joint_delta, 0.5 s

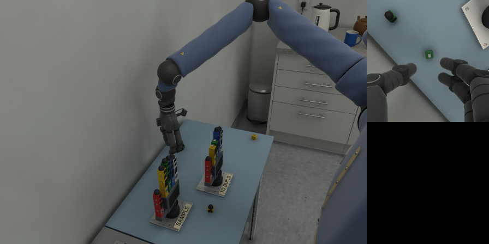R joints 117 20 -125 98 -62 21 17, 798 -83 128, -1 -1 -100, -85 53 0, 40, tips 0 -32 176, 15 31 178, -15 31 178. Torso joints 629. Base. Camera 176 768 941, 45 -70 -55, -85 -52 -4

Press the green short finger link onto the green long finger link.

R463497484500530458507501t500501500i500500500m500499501 B500500500
